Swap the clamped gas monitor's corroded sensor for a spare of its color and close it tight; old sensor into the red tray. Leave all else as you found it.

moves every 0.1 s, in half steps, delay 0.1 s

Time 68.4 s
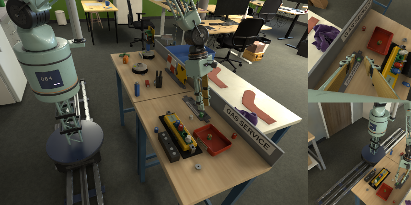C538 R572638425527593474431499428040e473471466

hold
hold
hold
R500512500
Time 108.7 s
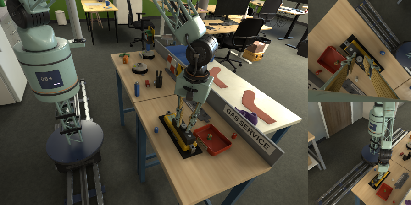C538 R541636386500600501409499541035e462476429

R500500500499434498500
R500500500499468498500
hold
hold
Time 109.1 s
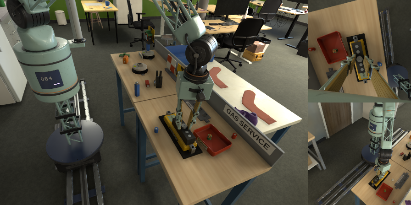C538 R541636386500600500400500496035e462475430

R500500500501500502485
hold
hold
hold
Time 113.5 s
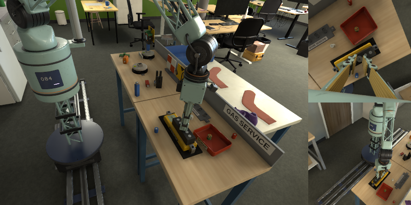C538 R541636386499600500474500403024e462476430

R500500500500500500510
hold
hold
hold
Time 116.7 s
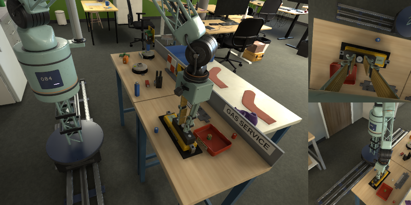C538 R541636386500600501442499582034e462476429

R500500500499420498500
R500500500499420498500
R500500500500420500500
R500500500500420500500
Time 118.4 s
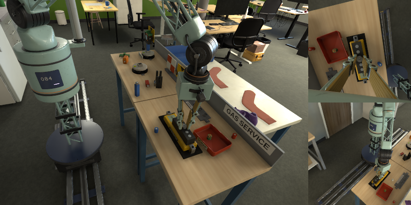C538 R541636386500600501400500501024e462476429

R500500500500570500500
R500500500500578500500
R500500500500580500500
R500500500500580500500
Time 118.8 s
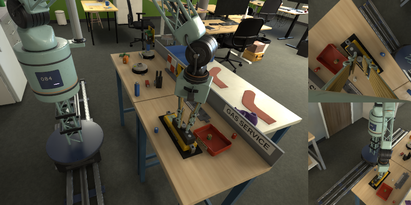C538 R541636386500600501412500548024e462476429

R500500500500580500500
R500500500500578500500
R500500500500578500500
R500500500500580500500
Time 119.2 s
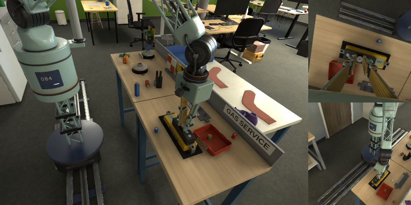C538 R541636386501600500456500590024e462475429

R500500500500580500500
R500500500500578500500
R500498500500578500500
R500498500500578500500
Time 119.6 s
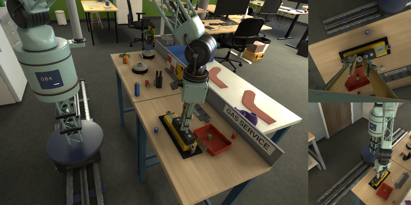C538 R541636386501600500515500599024e462475430

R500498500500580500500
R500498500500580500500
R500498500500580500500
R500498500500580500500
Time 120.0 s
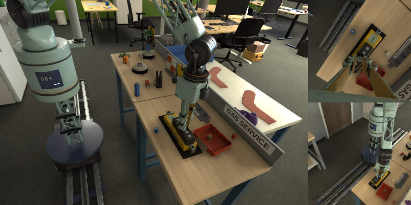C538 R541636386501600499574500567024e462475430

R500498500500578500500
R500498500500578500500
R500498500500580500500
R500498500500580500500
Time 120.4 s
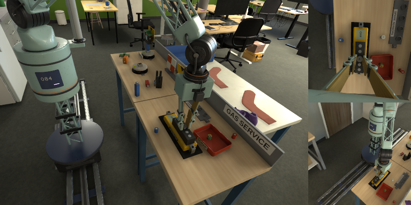C538 R541636386500600499598500521024e462475430

R500498500500580500500
R500498500502582499500
R500500500500496500500
hold
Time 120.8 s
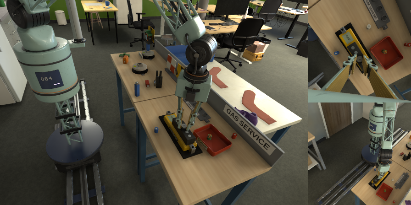C538 R541636386500600499595500469025e462475430

hold
hold
hold
R500500500500532500500
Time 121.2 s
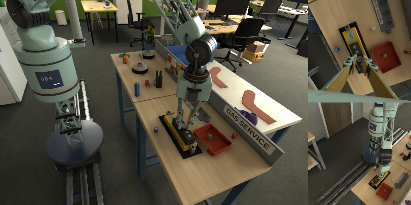C538 R541636386500600499599500485024e462475430

R500500500500564500500
R500500500500558500500
R500500500500526500500
hold
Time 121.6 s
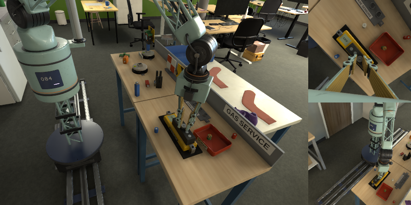C538 R541636386500600499589500455024e462476430

R500500500500504500490
hold
hold
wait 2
R500500500500526500500
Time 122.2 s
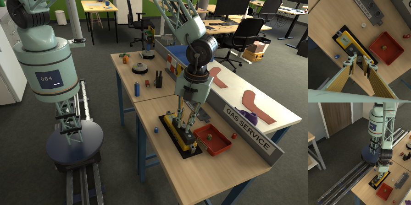C538 R541636386500600499589500454024e462476430

R500500500500558500500
R500500500500554500500
R500500500500528500500
hold
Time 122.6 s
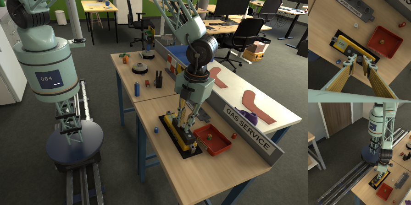C538 R541636386499600499574500432024e463476430

hold
R500500500500504500526
hold
hold
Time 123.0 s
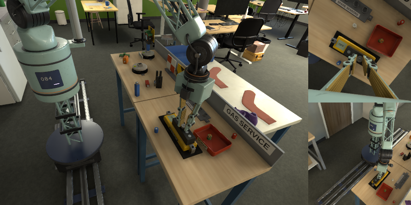C538 R541636386499600499572500430027e463476430

hold
hold
hold
R500496500
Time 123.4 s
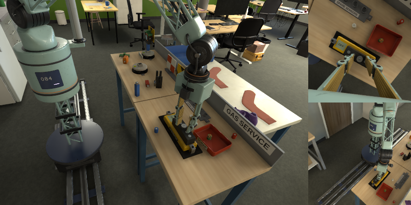C538 R541636386499600499571500429050e463476430

R500482500
R498460501497500499500
R492432506494496496500
R482414513489492492500
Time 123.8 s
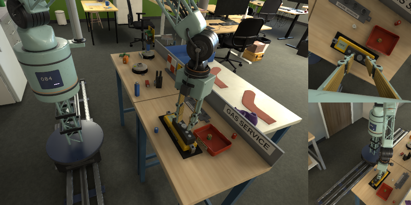C538 R541630386500600498571499430050e461473431

R465414521483488488500
R455422527481486487500
R452436529478486486500
R455450527477486489500
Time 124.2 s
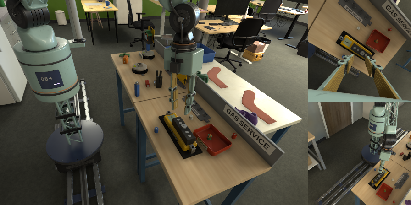C538 R533612390512598486576482438050e449451441

R468470521479486492500
R482484513482490495500
R492496506490494498500
hold
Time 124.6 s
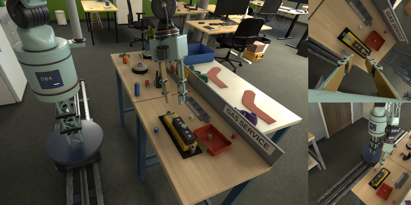C538 R527607394521594473579467449050e440438450

hold
hold
R500500500
hold
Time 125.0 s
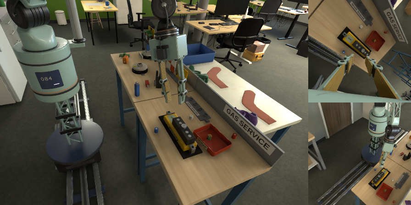C538 R527606395521594473580467449050e439438451

hold
hold
hold
hold
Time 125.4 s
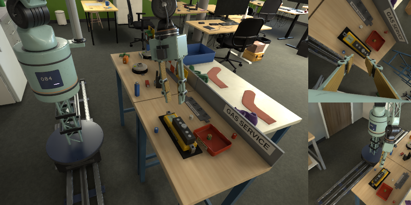C538 R527606395521594473580468449050e439438451

hold
hold
hold
hold
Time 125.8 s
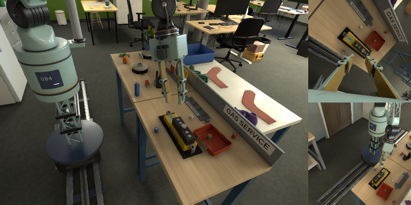C538 R527606395521594473580468449050e439438451

done
